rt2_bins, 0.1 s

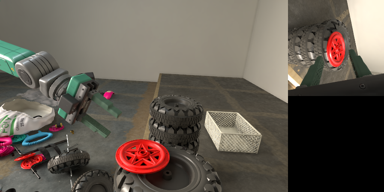R 457 -326 414, 86 -19 -47, 46 -9 88, 54. Camera 578 -698 610, -11 94 -32, 99 13 3

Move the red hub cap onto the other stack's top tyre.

0 129 127 122 125 116 120 200
